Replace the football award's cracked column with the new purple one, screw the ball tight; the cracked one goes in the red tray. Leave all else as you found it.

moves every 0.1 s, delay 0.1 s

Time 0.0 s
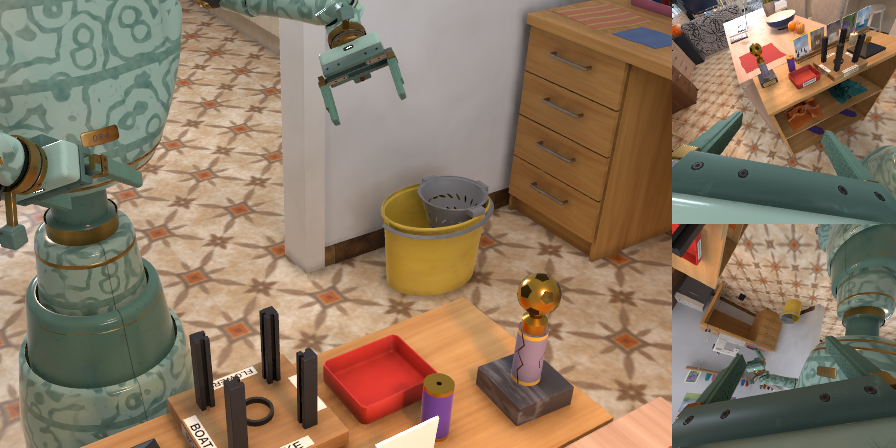C531 R425637497544560567412542520110e333626473 L517644581524552418408540499110e442613663

hold
B502502501
B506509504
B512518508
B518527512
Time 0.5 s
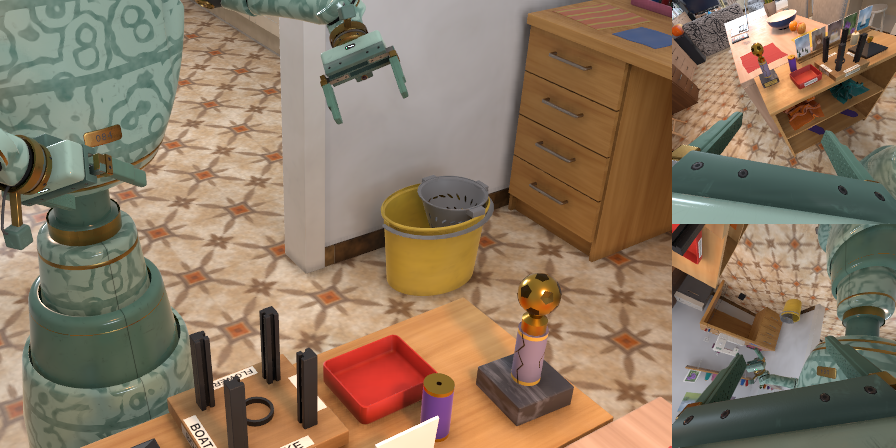C531 R428637497544560567412543520110e335626473 L519643582525552418409540498110e443613663

B523534516
B527541519
B531546521
B533549523
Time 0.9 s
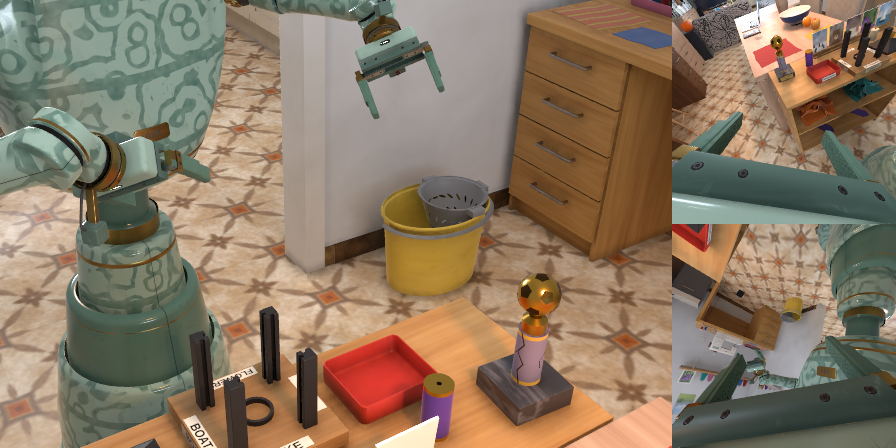C531 R450637501540560569411542515110e356626472 L537644590529552420409540494110e455613667

B534551524
B534551524
B533549522
B530546521
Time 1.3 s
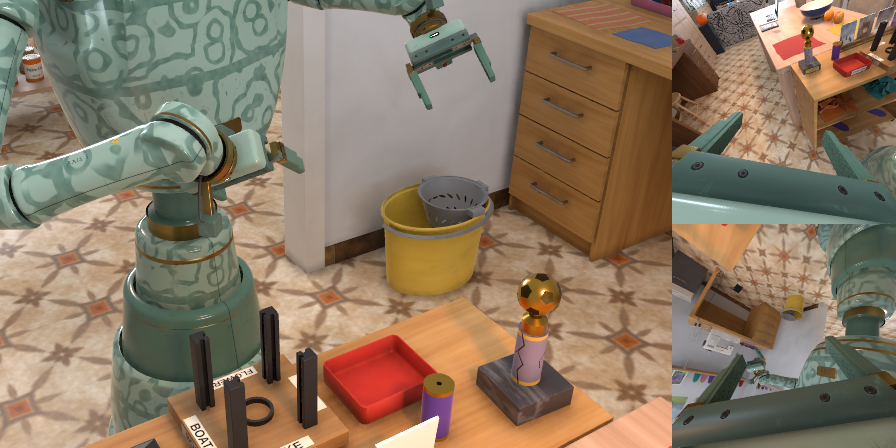C531 R481637507535560572410542509110e389626472 L562644602534552422409540487110e474613673

B527541519
B523534516
B518526512
B512518508
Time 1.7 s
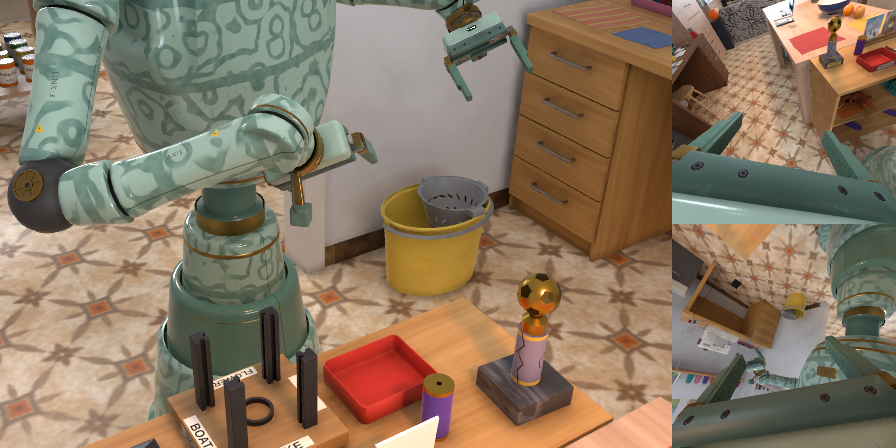C531 R504637514531560574409542504110e415626473 L580644613538552424410540483110e489613679

B506509504
hold
hold
hold
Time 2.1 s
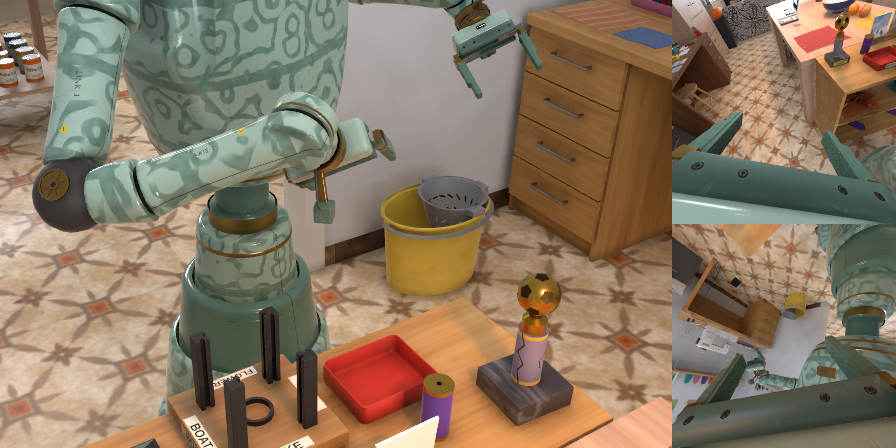C531 R509637515531560574409542503110e423626474 L583644615539552424410540482110e493613681

hold
hold
hold
hold
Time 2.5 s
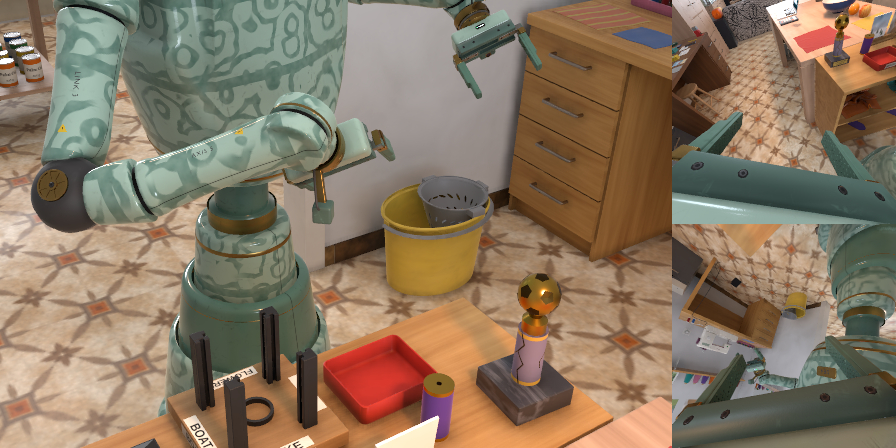C531 R509637515531560574409542503110e422626474 L583644615539552424410540482110e493613681

R500499500 L500499500
hold
Re501505498 Le500502502
Re503509496 L499499500e501504503
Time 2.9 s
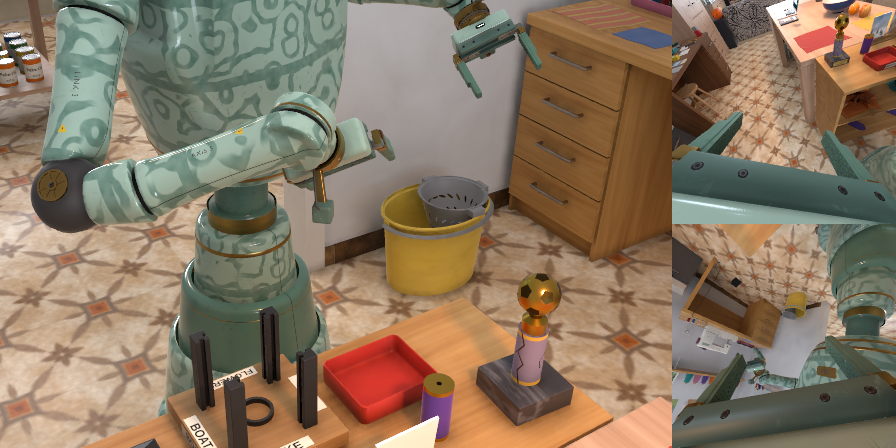C531 R509637515531560574409542503110e422626474 L583644615539552424410540482110e493613681

Re504511495 Le501506503
R500498500e505512494 Le501506503
Re506514494 Le502507504
Re507516493 Le502507504
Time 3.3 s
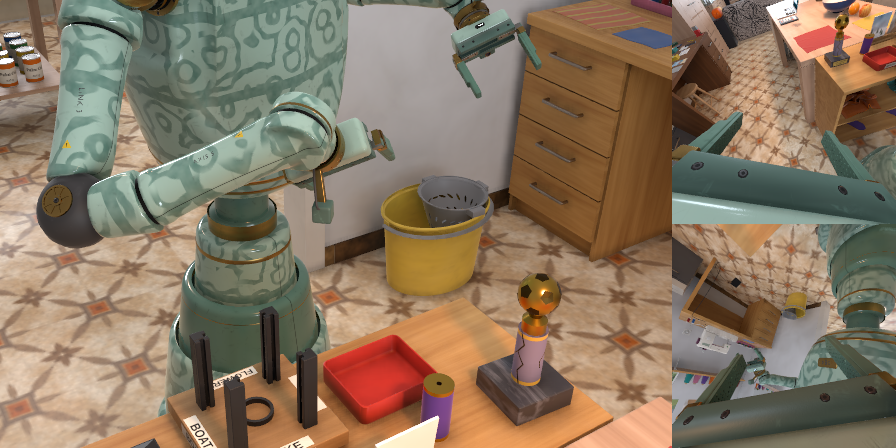C531 R508637515531560574409542503110e424630472 L583644615539552424410540482110e493615682

Re508517493 Le502508504
Re509517492 Le502508503
Re509517492 L500499499e502508502
Re510517492 Le502508502
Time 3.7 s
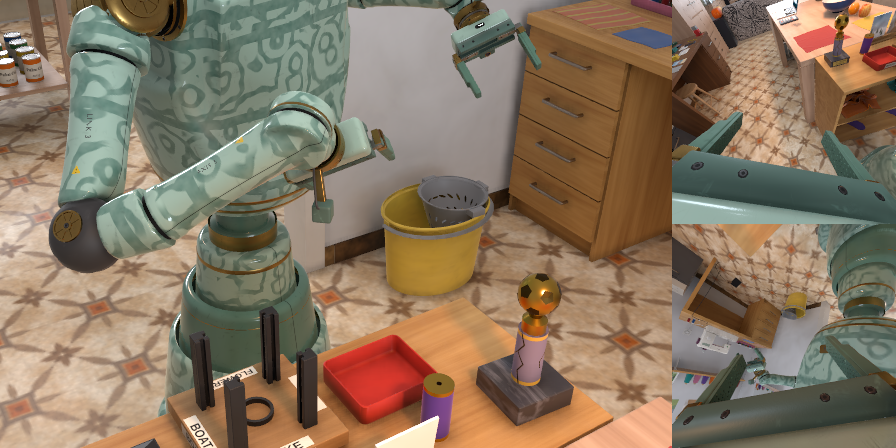C531 R508637515531560574409542503110e427637469 L583644615539553424410540482110e494618684

R500500500e511517492 Le501509501
Re510515493 L500500500e501508501
R500500500e509513494 Le501507500
Re507510495 L499501500e501505500
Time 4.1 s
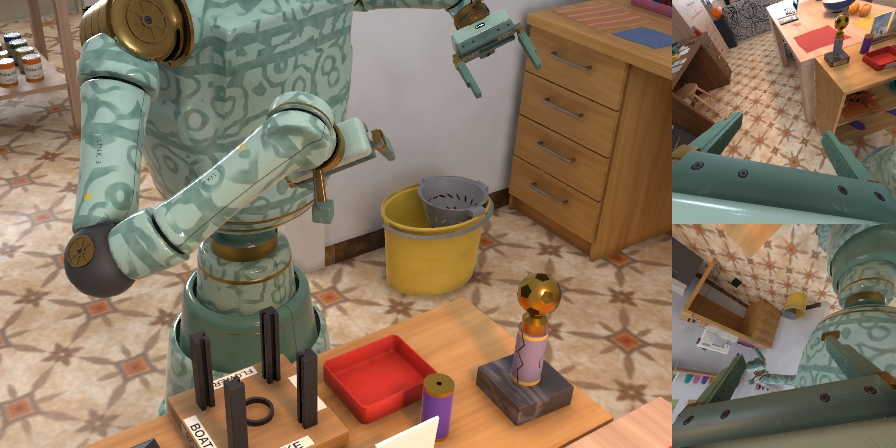C531 R508637515531560574409542503110e432644466 L583643615539552424410540481110e495621685

Re505508496 Le500504500
hold
L500500500
hold
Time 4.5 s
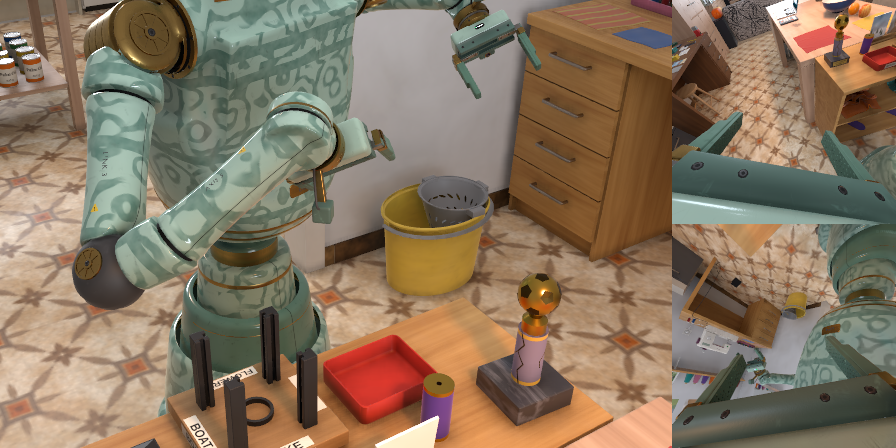C531 R508637515531560574409542503110e434647464 L583644615539552424410540481110e495623685

hold
R500501500
hold
R500500500500500500460 L500500499500500500460
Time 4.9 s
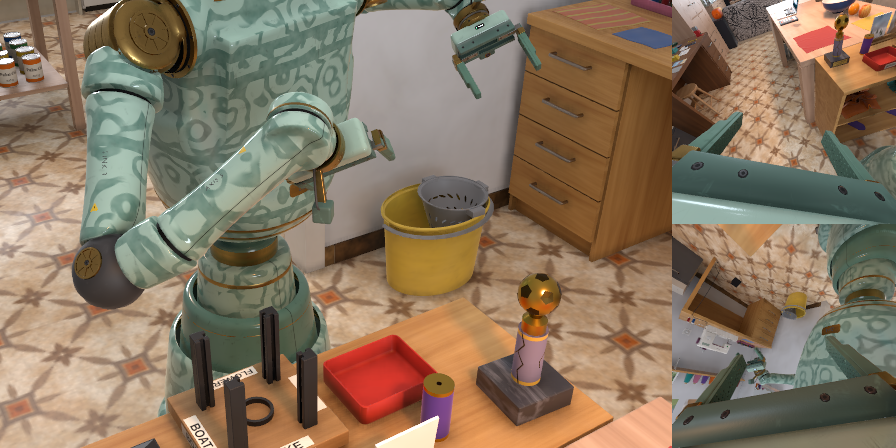C531 R508637515530560574409542503110e434647464 L583644615539552424410540481110e495623685

R502499500499500501500 L500503495499501500460e503507498
R506499499498501502500 L499506488499502501460e506515496
R512497498497501503500 L500511477497504501460e512527491
R518496497496501504500 L500515465496506501460e519536486
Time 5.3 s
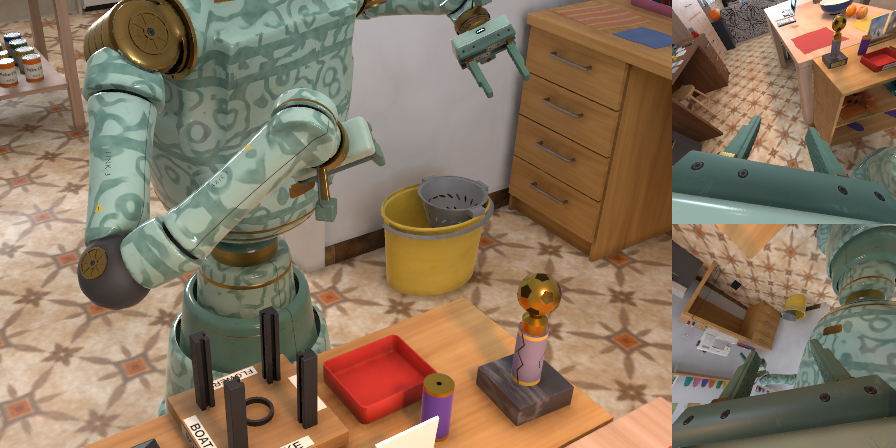C531 R510637515530562573409541503070e436647464 L582646611537551423410539483048e496626684

R524495496494502506500 L500519457496507502488e525534486
R528495494493502508500 L500520453496508502500e530526488
R531495491492502508500 L499520451496509502500
R532497490491502508500 L498520451497508503500e538513492
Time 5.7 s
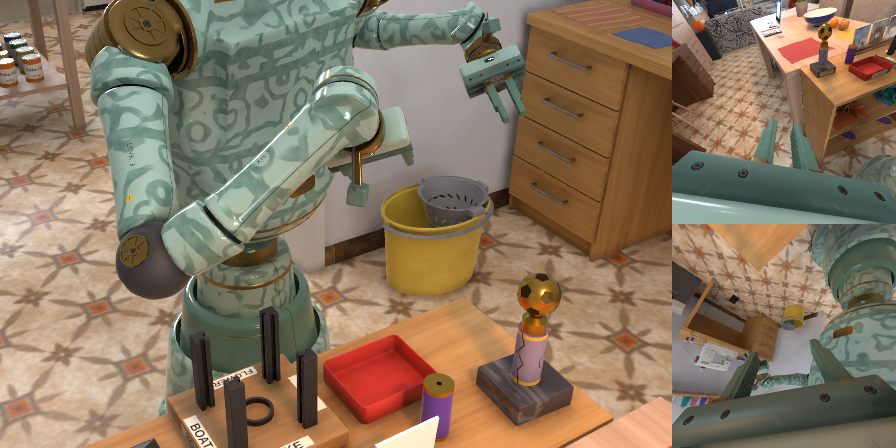C531 R521635513525571566405532502070e449640460 L583654593527547416407537490020e506639678

R531498488490502507500 L498520451498508503500e540513489
R531500486489501507500 L498519451499509503500e541516483
R530501484489501507500 L498517450499509503500
R529503483489501506500 L498517450500508503500
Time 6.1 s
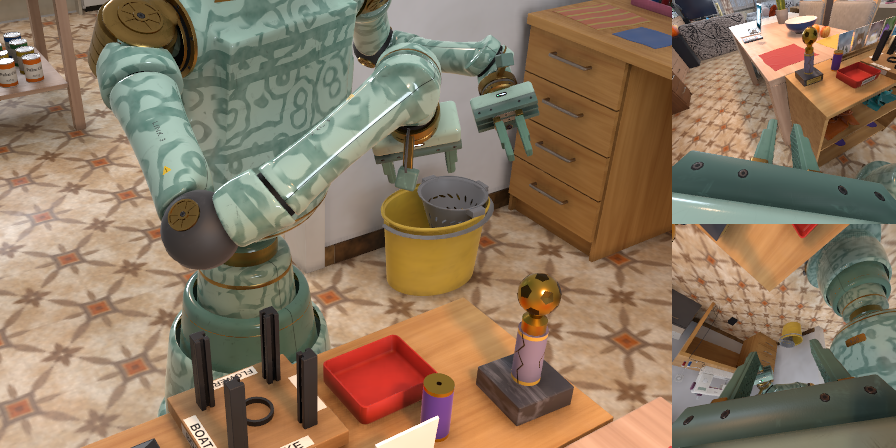C531 R534634508517582555402521499070e464628458 L582662571514545412405533502020e523646673

R528505482489501505500 L497517451501508503500
R527506480489500505500 L497516451502508503500e536517464
R526507479488500505500 L497515450502509504500e533518458
R525509477488500504500 L497514449503509505500e531516454
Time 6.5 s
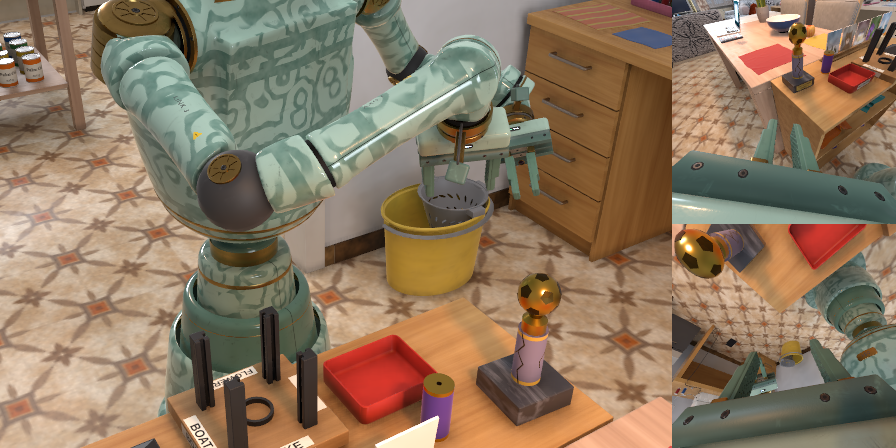C531 R546637500509591541401512497070e475615459 L582669550501547412405528514020e540653660

R524510476488500504500 L497513449504508505500
R524511475488500503500 L496512449505508505500
R523513474487500503500 L496511449505508505500
R522514474487499502500 L496510450506508506500
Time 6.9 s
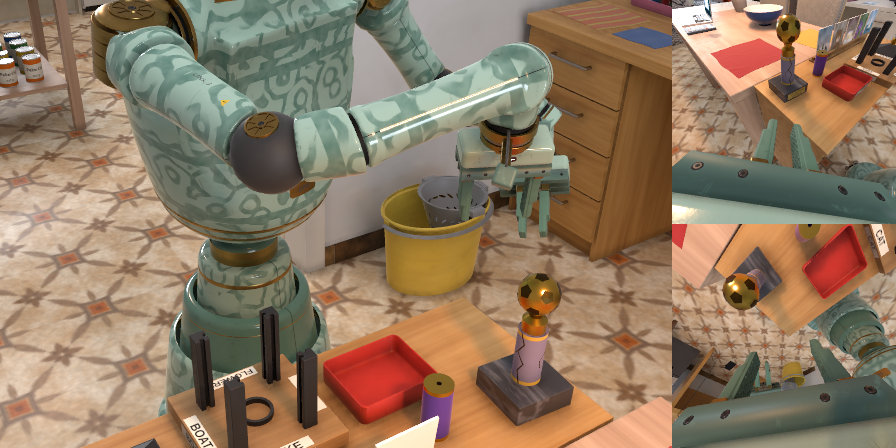C531 R557641490504597524400505496070e484606464 L580675528487552415406520527020e553659640

R520514474488499502500e519493517 L496509449507508506500e519499440
R518514474489499501500 L495507450508508507500e515495439
R515514478490500501500 L495506452508508507500
R512511482491500500500 L496505458507506506500
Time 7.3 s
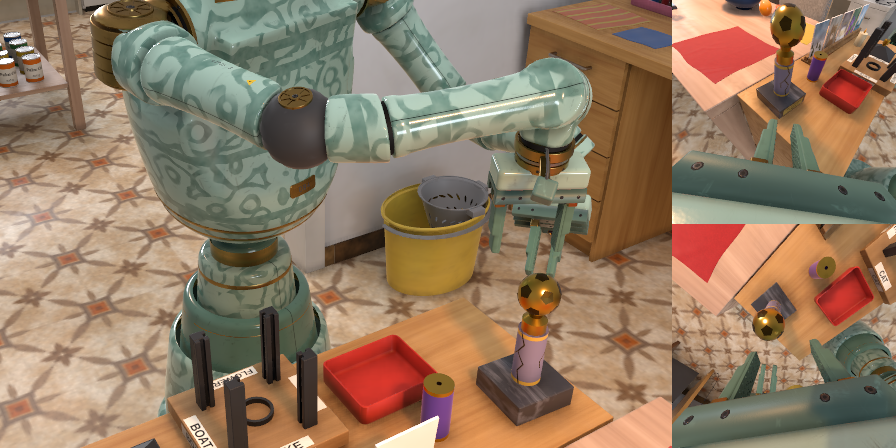C531 R565647479500600508400501494070e492601471 L579678506472558424409508540020e561658616

R508507489494499500500 L496503470505504505500
R504504494497499500500 L497501482503502503500
R501502498 L498500492502501501500
R500501500 L499500498
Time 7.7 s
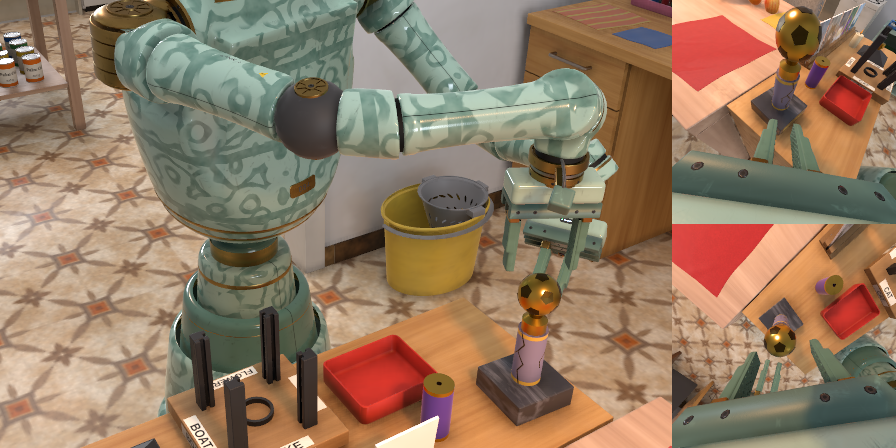C531 R568650474499600500400500494070e496600476 L578680495464561430411500546020e565653599

R500500500
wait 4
R499499501
hold
hold
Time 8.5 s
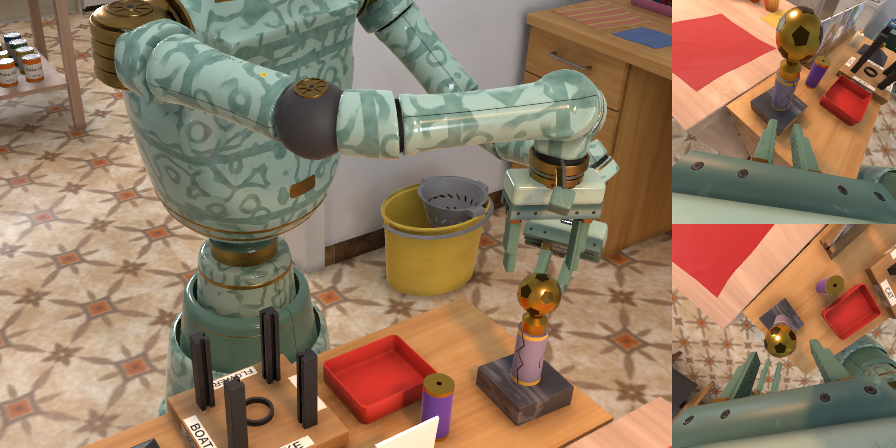C531 R568650474500600500400500494070e496601476 L578680495464562430411500546020e565653598

hold
R501506501499508500500 L496506492
R502513502499516500500 L493514484
R503517502500519499500 L490520477
R502516501500519499500 L489522474
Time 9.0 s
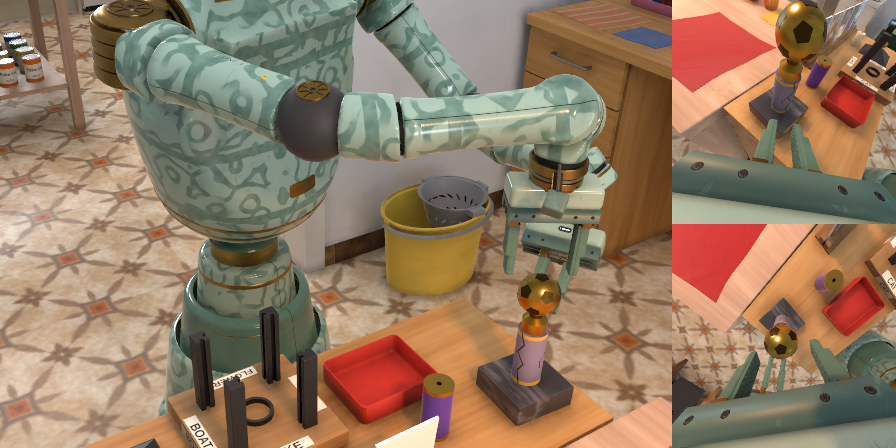C531 R569653475500600500400500505070e497602476 L577683491464562430411500546020e563653594

R501516501500519500500 L490521478
R501517501500518500500e501505503 L492518484
R501517502500518500500e499505502 L496515492
R500516501499519500500e499507502 L498513497
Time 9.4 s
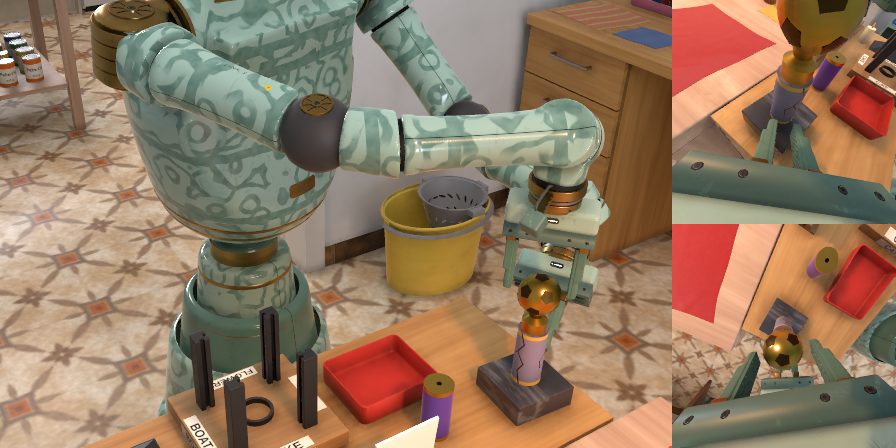C531 R570660475500600500405500532070e497606478 L573692482463562430411500546020e559653585

R499516500500518500500 L500512500
R499515500500519499500 L500511500
R500510500500533499500 L499510501
R501504499500548500500 L499510502501500500500
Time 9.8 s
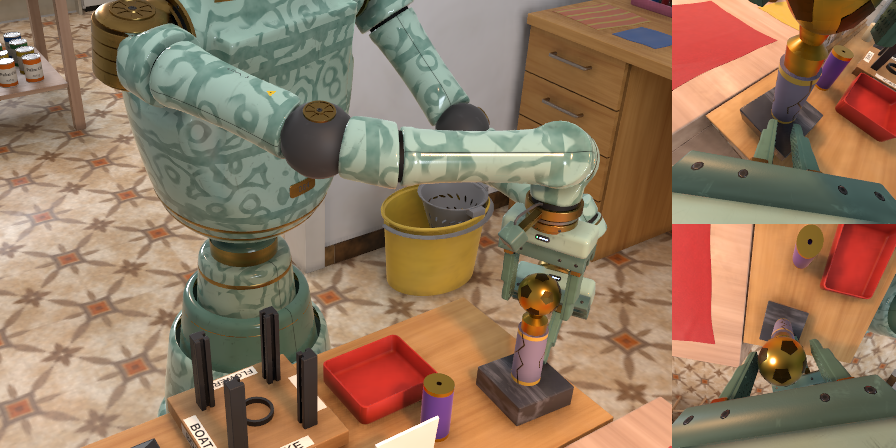C531 R570667475500600500418500557070e497610479 L573695481464560429411500546020e558653583

R501500499500555500500e500498500
R501500500499553500500
R500499499499534500500
R500500500500513500500
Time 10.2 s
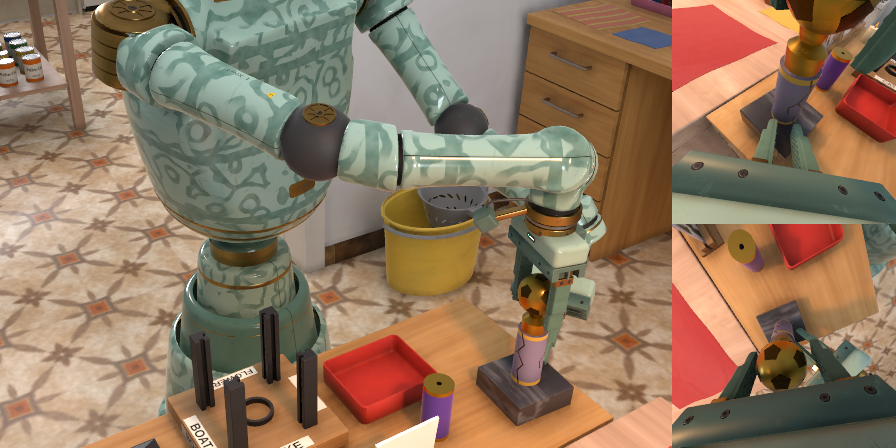C531 R570668475500600500477500597070e498610480 L572695481463559428411501546020e557653583

hold
R501500500500500500474
R501500499
hold
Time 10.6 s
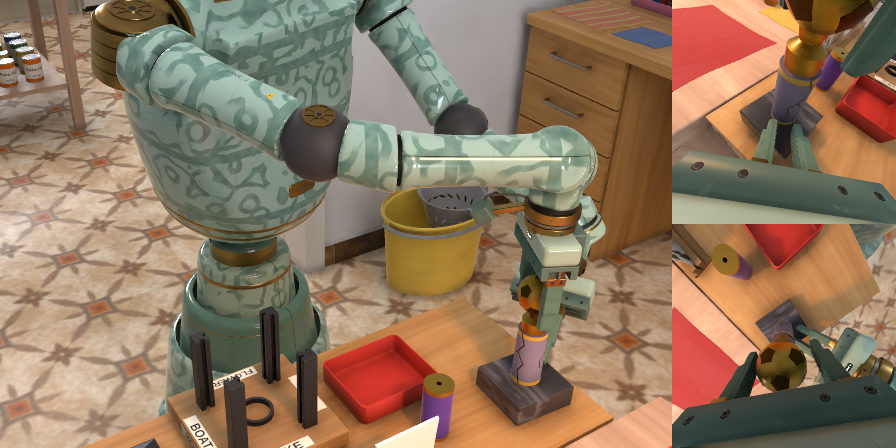C531 R570668475500600500489500599062e498610480 L572695481463559428411501546020e557653583

hold
hold
hold
R500500501500476500500
R500500501500453500500
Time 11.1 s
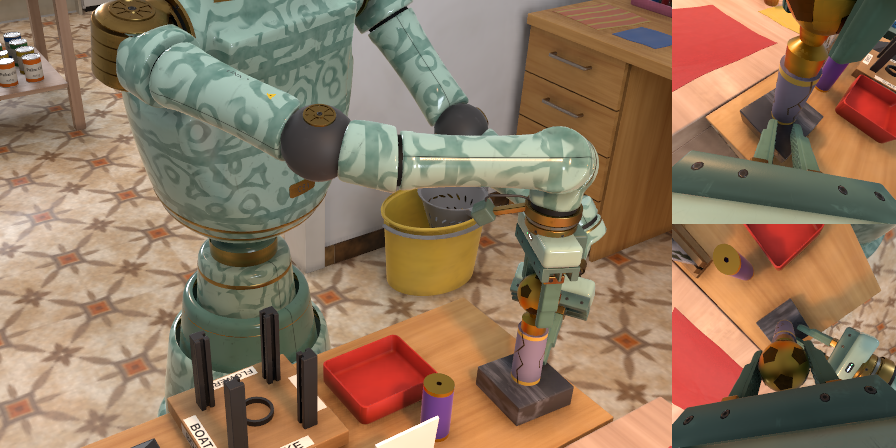C531 R570668475500600500489500599054e498610480 L572695481463559428411501546020e557653583

R500500501500443500500
R500500501500442501500
R500500501500442501500
R500500501501442501500
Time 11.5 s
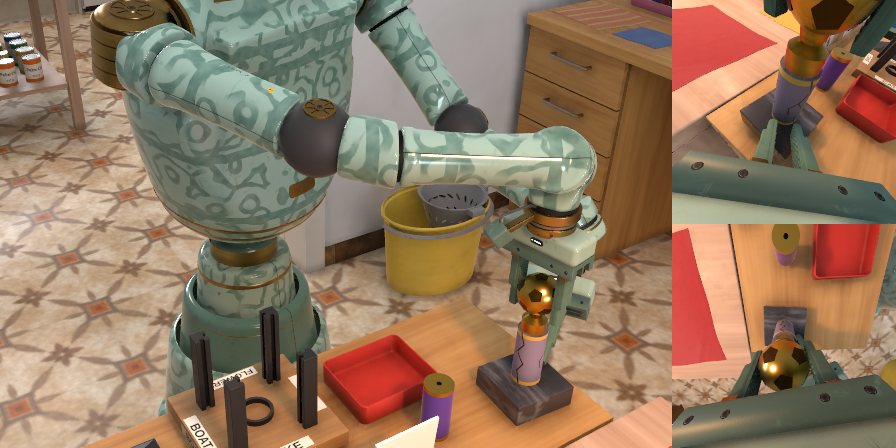C531 R570668475500600499425501566054e498608479 L572695481463559428411501546020e557653583

R500500502501442501500
R500500502500442501500
R499500502500442501500
R499500501500445502500
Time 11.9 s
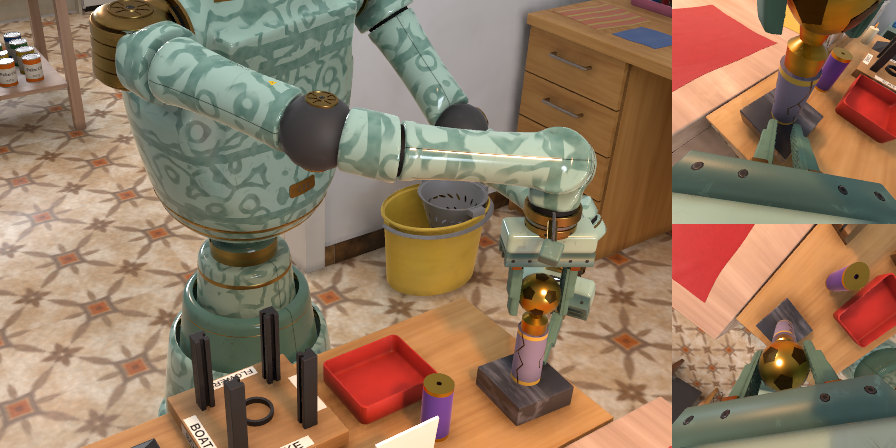C531 R570668475501600500401501489054e498606478 L572695481463559428411501546020e557653583

R499500501500465502500
hold
hold
hold
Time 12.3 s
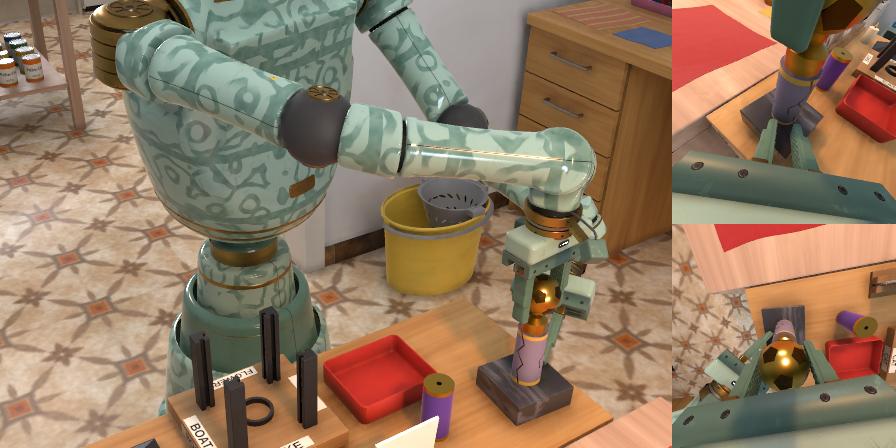C531 R570668475501600500419501441054e498604478 L572695481463559428411501546020e557653583

hold
R499500501500499501516
hold
hold
R500500500499500501500
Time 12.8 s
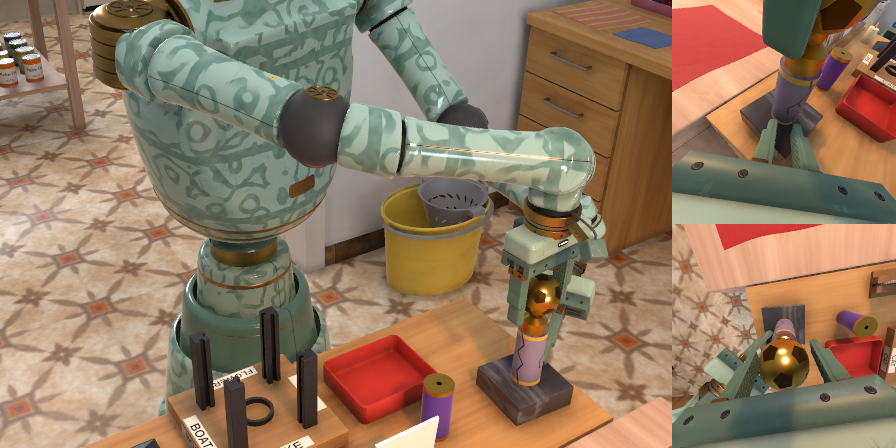C531 R570668475501600501419501441070e498604478 L572695481463559428411501546020e557653583

R500501500499512501500
R501501500500534500500e501506502
R501501499500551500500
R501501499500557500500
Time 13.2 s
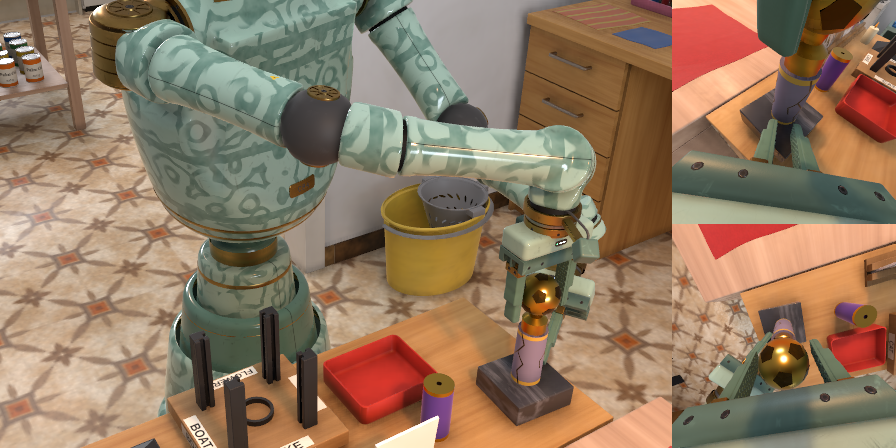C531 R570668475500600500409500460070e498605479 L572695481463559428411501546020e557653583

R501500499500557500500
R500500500500557499500
R500501500499557499500
R500501499500557499500
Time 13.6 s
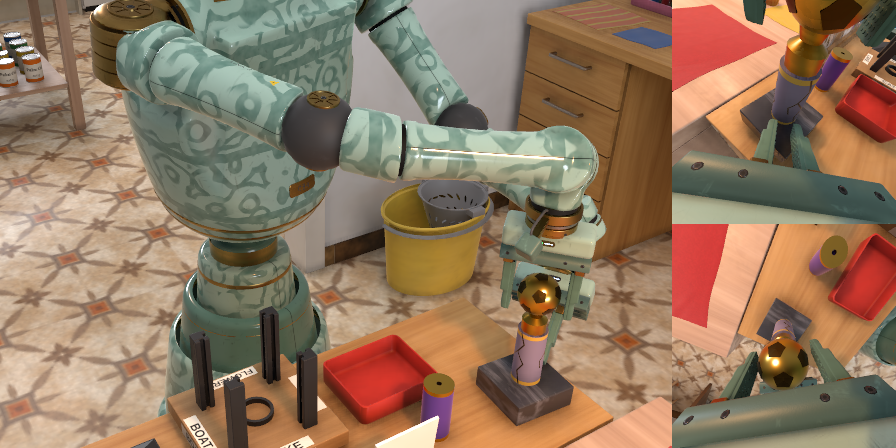C531 R570668475500600500409500541070e498607479 L572695481463559428411501546020e557653583

R501500499500557500500e499507502
R501500499500557500500
R501501500500557500500
R501500500500557499500
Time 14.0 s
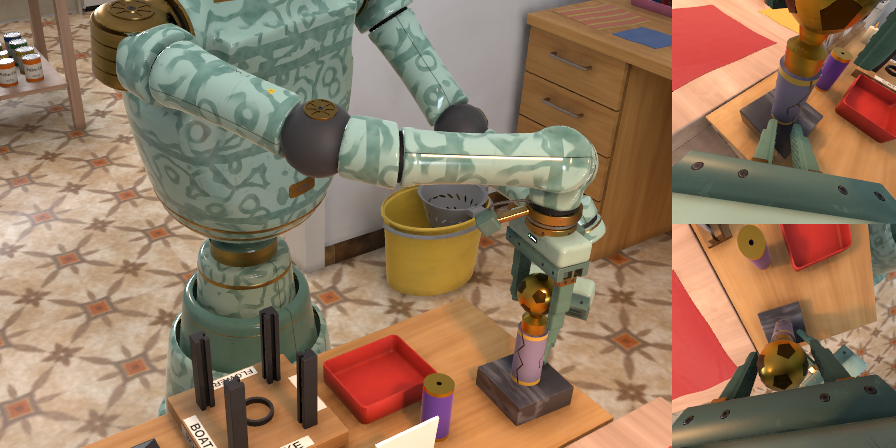C531 R570668475500600500469500595070e498609479 L572695481463559428411501546020e557653583

R500500500500557499500
R500501499500557500500e500500500
R501501499500557500500
R501500500499557500500
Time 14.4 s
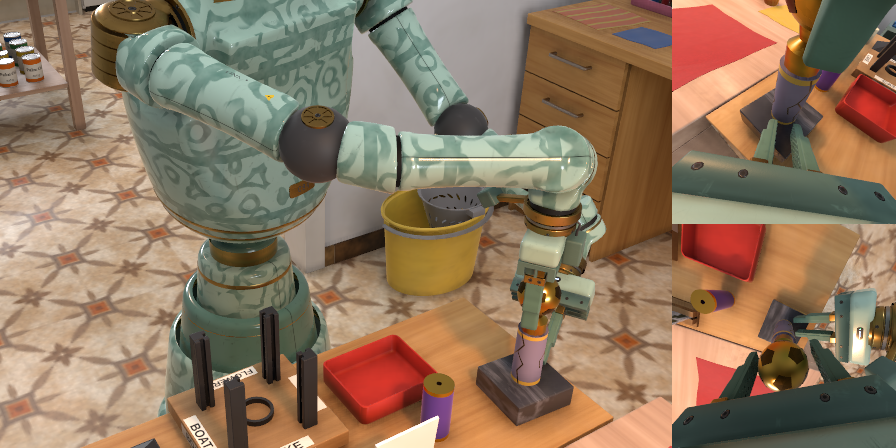C531 R570668475500600500550500587070e498610479 L572695481463559428411501546020e557653583

R500501500500557500500e500498500
R500501500500557500500
R501500499500557500500
R501501500500557500500e500500500
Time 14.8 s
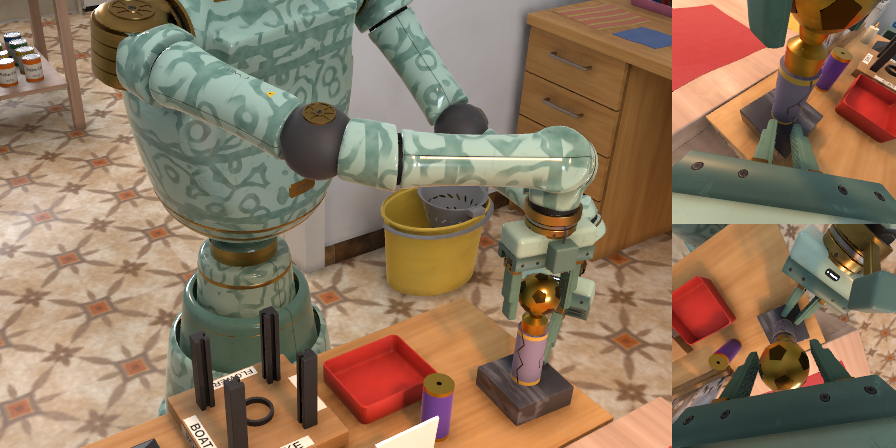C531 R570668475500600500598500521070e498610480 L572695481463559428411501546020e557653583

R501500499500557499500
R500500499499557499500
R500500500500557500500e500500501
R500501500500557500500
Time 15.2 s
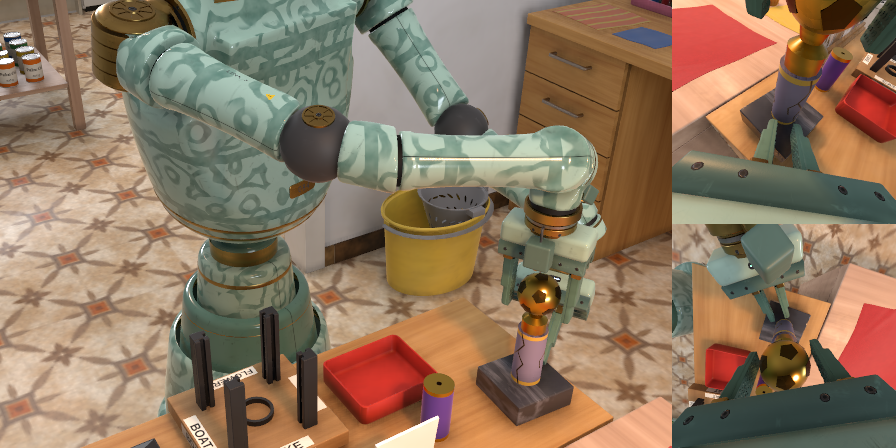C531 R570668475501600499581499442070e497611479 L572695481463559428411501546020e557653583

R501500499500557500500e501499501
R501501500500557500500
R501500499500557499500
R500501500500557499500
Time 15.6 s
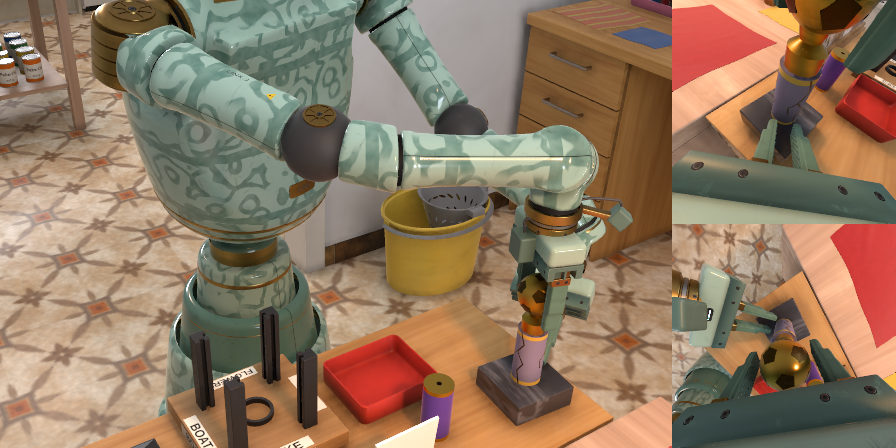C531 R570668475500600500511500401070e498611480 L572695481463559428411501546020e557653583

R500500499500545500500e500507504
R501500500500522500500
R501501500500506500500
hold
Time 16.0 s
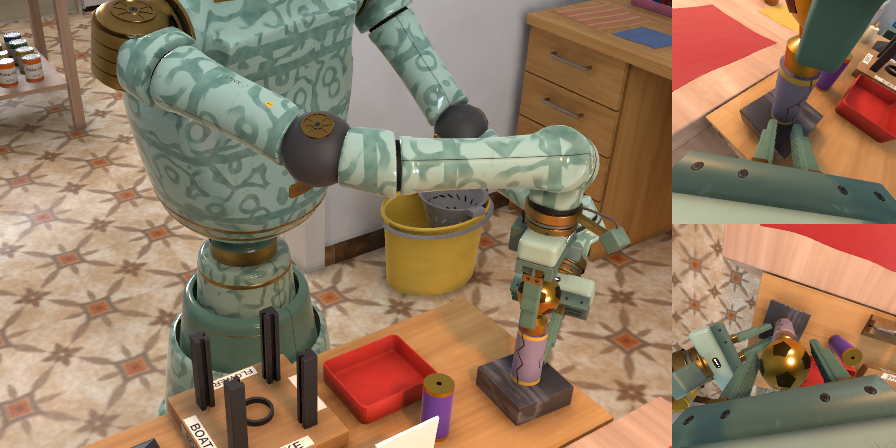C531 R570668475500600500452500412070e498613481 L572695481463559428411501546020e557653583

R500501499500500500474
hold
hold
hold
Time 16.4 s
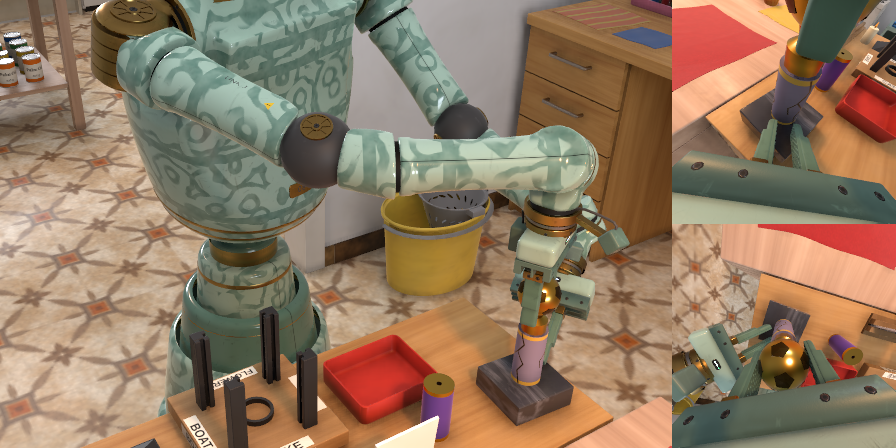C531 R570668475500600500451500413054e497613480 L572695481463559428411501546020e557653583

R501500501500487500500
R501500501500464501500
R501499501500448501500
R501499501500443501500
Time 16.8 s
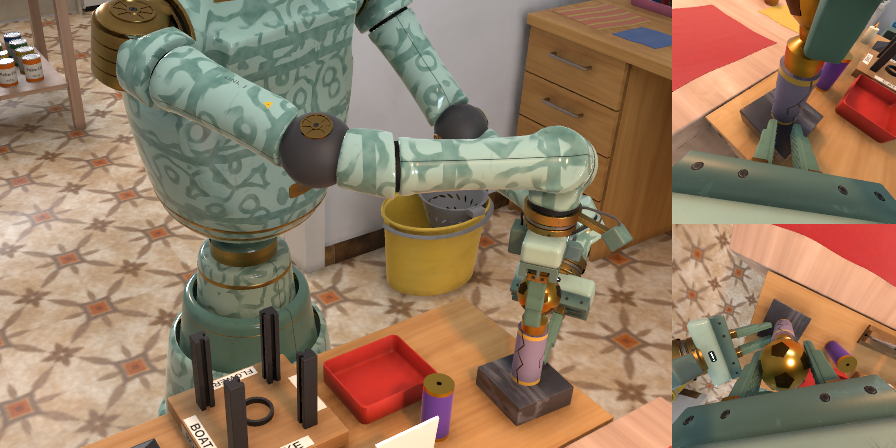C531 R570668475501600500472500404054e497613480 L572695481463559428411501546020e557653583

R501499501500442501500
R501500501500442501500
R501500501500442501500
R501500501500442501500
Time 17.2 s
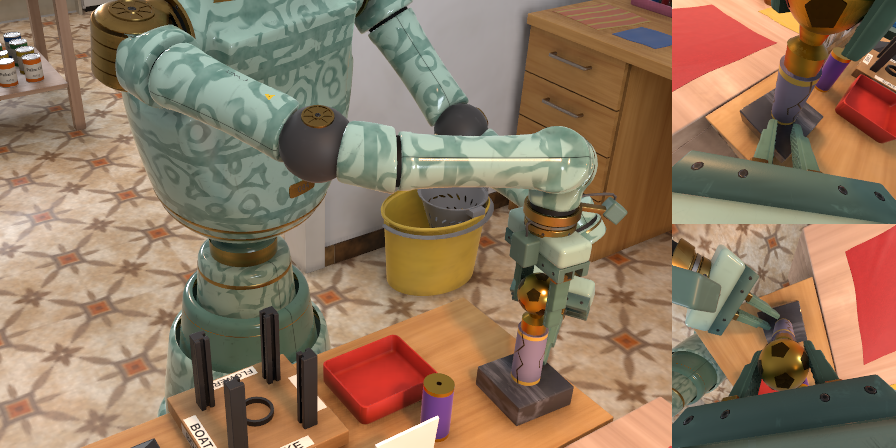C531 R570668475501600500552499414054e497610479 L572695481463559428411501546020e557653583

R501500502500442501500
R500500502500442501500
R500500502500442501500
R500500502500442502500
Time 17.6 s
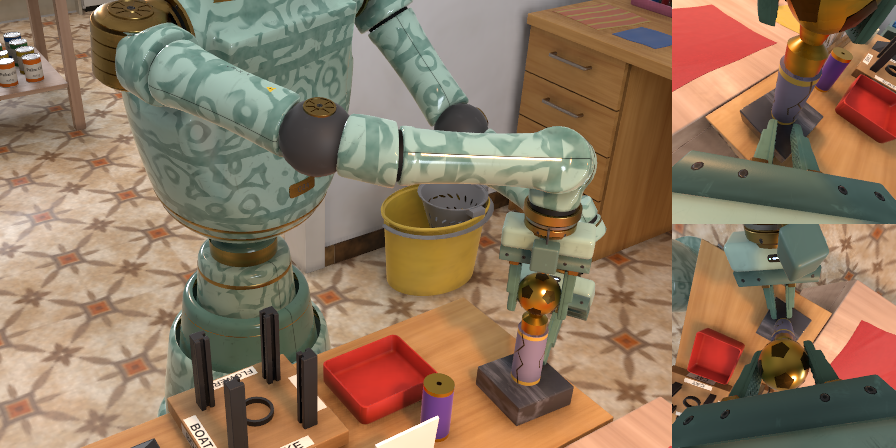C531 R570668474501600500598499481054e497608478 L572695481463559428411501546020e557653583

R500500502500442502500
R500500502500442502500
R499500502500442502500
R499500501499441502500
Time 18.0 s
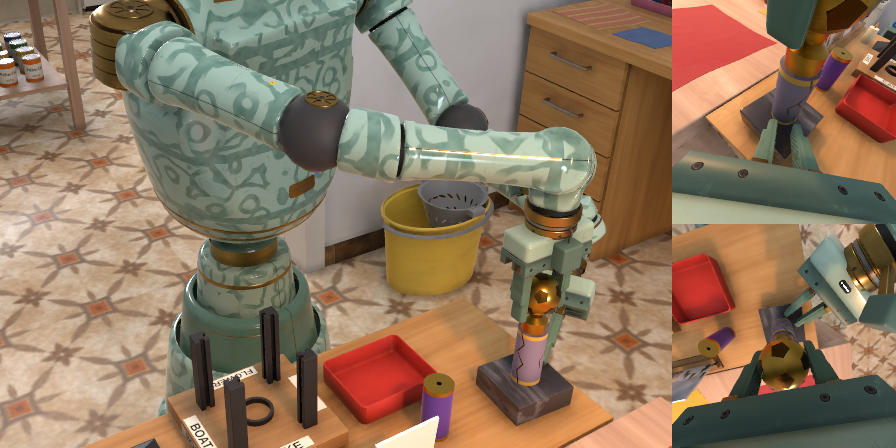C531 R570668475502600500580499560054e498606478 L572695481463559428411501546020e557653583

R499500501499442502500
R499500501499442502500
R499500501499442501500
R499500500499442501500
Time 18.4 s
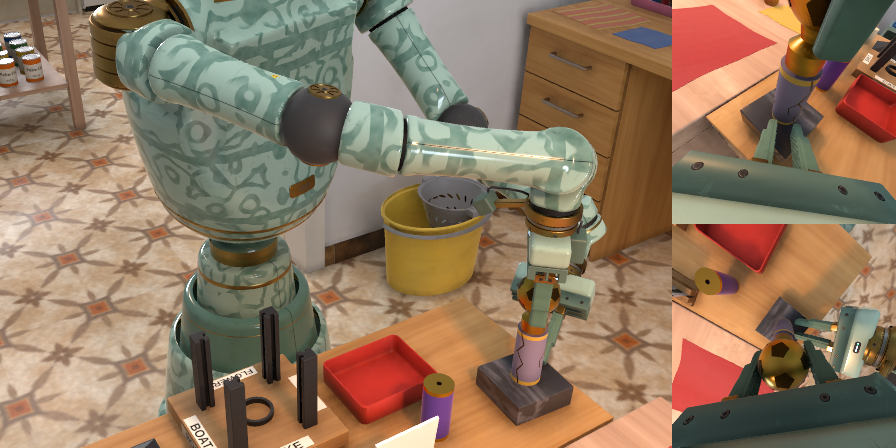C531 R570668475501600501509499600054e498604478 L572695481464559428411501546020e557653583

R500500500499442501500
R500500500499442501500
R500500500499442500500
R500500500499442500500
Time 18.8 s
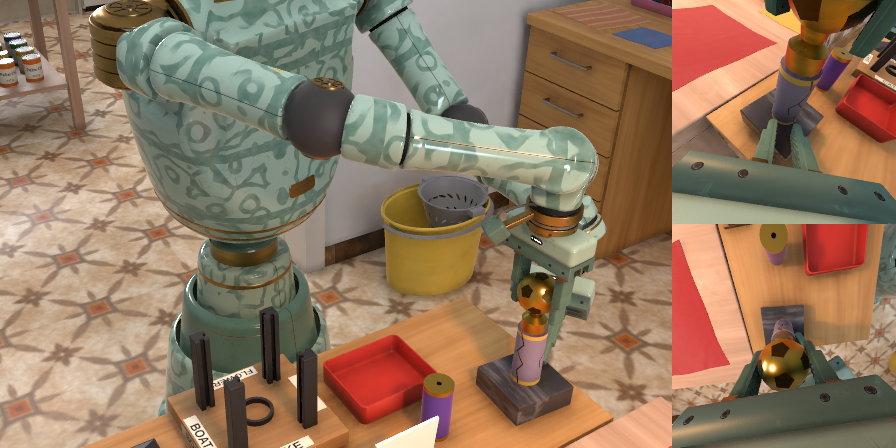C531 R570668475500600501432499573054e499602479 L572695481464559428411501546020e557653583

R500500499500442500500
R500500499500442500500
R500500500500442500500
R500500500500442500500
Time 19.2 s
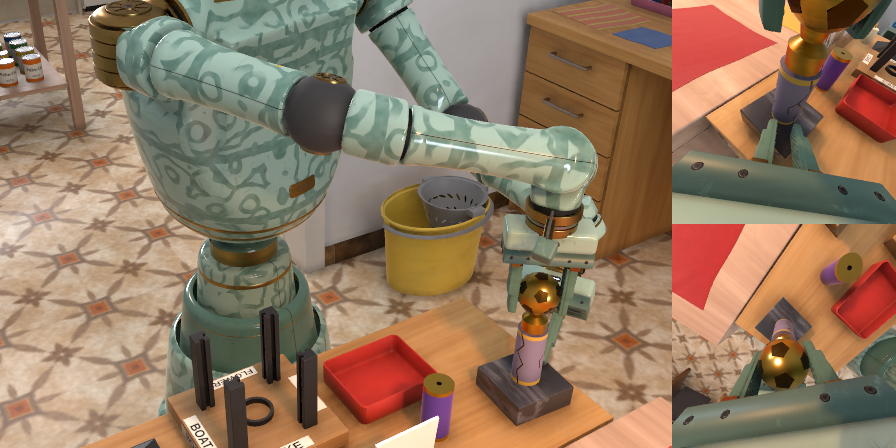C531 R570668475500600500400500499054e499600479 L572695481463559428411501546020e557653583

R500500500500455500500
R500500500500477500500
hold
hold
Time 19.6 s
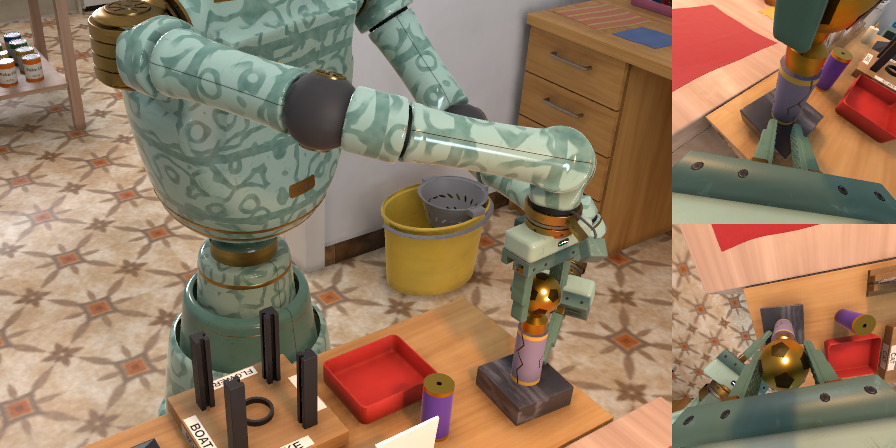C531 R570668475500600500419500441054e499599479 L572695481463559428411501546020e557653583

hold
hold
R501500500500500500516
hold
hold
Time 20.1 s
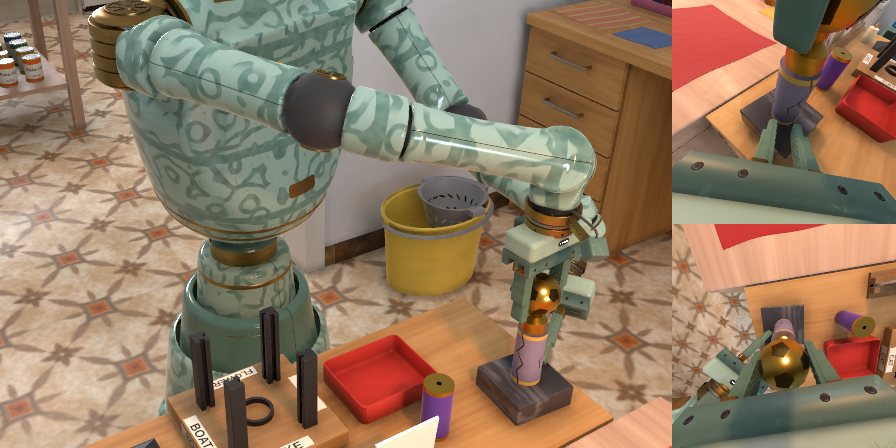C531 R570668475500600500420500440069e499599479 L572695481463559428411501546020e557653583

hold
R500501499500513500500
R500501499500535500500e499505499
R500501500500551500500
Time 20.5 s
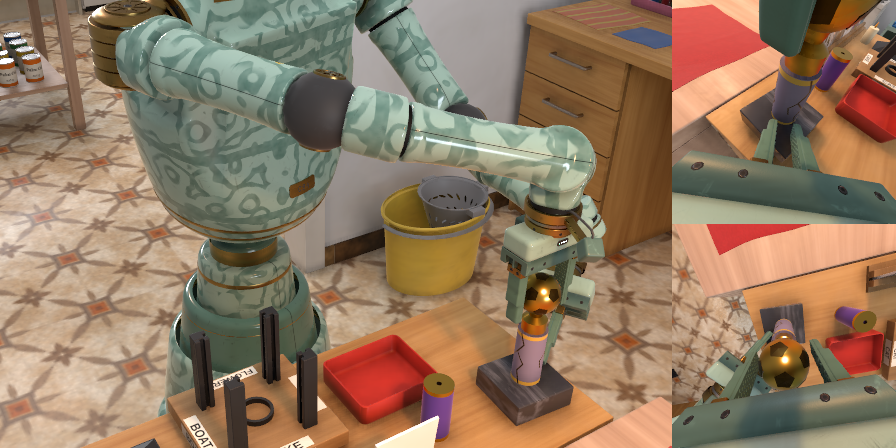C531 R570668475500600500412500452070e499599479 L572695481463559428411501546020e557653583

R501500499500556499500
R501500499500557499500
R500501500500557500500
R500501500500557500500
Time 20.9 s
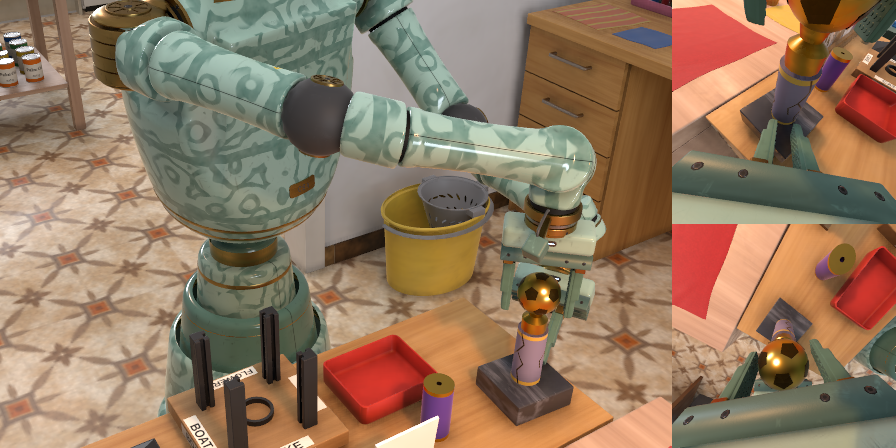C531 R570668475500600500405500531070e498601478 L572695481463559428411501546020e557653583

R501500500500557500500
R501500499500557499500
R501501499499557499500
R500501499500557500500
